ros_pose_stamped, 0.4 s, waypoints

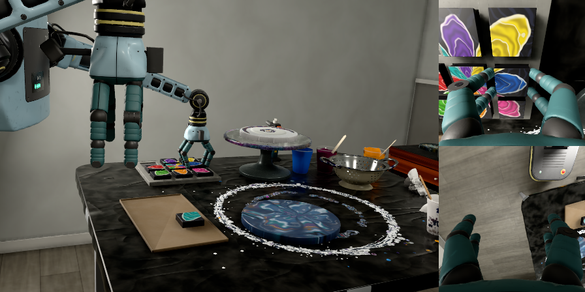R 319 -428 309, 0 0 -100, 0 100 0, 112, tips 19 -66 131, 19 66 131, -19 66 131, -19 -66 131. L 506 478 32, -1 0 -100, 97 25 -1, 51, tips 19 34 130, 19 -34 131, -19 -33 131, -19 34 131. Base. Camera 365 -987 440, 15 96 -23, 99 -14 6
right_pose: {position: {x: 0.3194, y: -0.4282, z: 0.3085}, orientation: {x: 0.000, y: -1.000, z: -0.001, w: 0.001}}
right_gripper: {position: 0.1117}
right_thumb: {thumb_x: 0.0186, thumb_y: -0.0659, thumb_z: 0.1312}
right_index: {index_x: 0.0186, index_y: 0.0657, index_z: 0.1312}
right_middle: {middle_x: -0.0186, middle_y: 0.0657, middle_z: 0.1312}
right_ring: {ring_x: -0.0186, ring_y: -0.0657, ring_z: 0.1312}
left_pose: {position: {x: 0.5064, y: 0.4783, z: 0.0318}, orientation: {x: -0.611, y: -0.791, z: 0.002, w: 0.002}}
left_gripper: {position: 0.0511}
left_thumb: {thumb_x: 0.0186, thumb_y: 0.0336, thumb_z: 0.1304}
left_index: {index_x: 0.0186, index_y: -0.0337, index_z: 0.1310}
left_middle: {middle_x: -0.0186, middle_y: -0.0334, middle_z: 0.1310}
left_ring: {ring_x: -0.0186, ring_y: 0.0339, ring_z: 0.1308}
base: {forward: 0.0000, left: 0.0000, turn_left: 0.000}

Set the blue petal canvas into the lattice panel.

left_pose: {position: {x: 0.5064, y: 0.4784, z: 0.0270}, orientation: {x: -0.611, y: -0.791, z: 0.001, w: 0.002}}
left_gripper: {position: 0.0361}
left_thumb: {thumb_x: 0.0186, thumb_y: 0.0297, thumb_z: 0.1304}
left_index: {index_x: 0.0186, index_y: -0.0277, index_z: 0.1305}
left_middle: {middle_x: -0.0186, middle_y: -0.0274, middle_z: 0.1304}
left_ring: {ring_x: -0.0186, ring_y: 0.0279, ring_z: 0.1303}
base: {forward: -0.0002, left: 0.0001, turn_left: 0.000}
